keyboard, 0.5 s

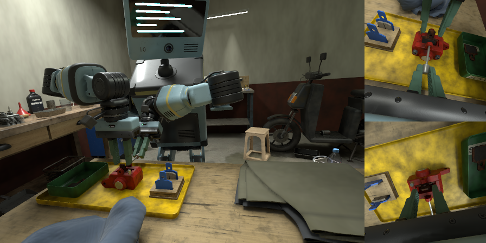R -187 212 489, -1 100 0, -97 -1 24, 28. L -165 237 583, -18 64 -75, -97 0 24, 13. Base. Camera 1097, -2 23 97, 100 8 0

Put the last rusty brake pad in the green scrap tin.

R> a1 f10 x28 L> x13
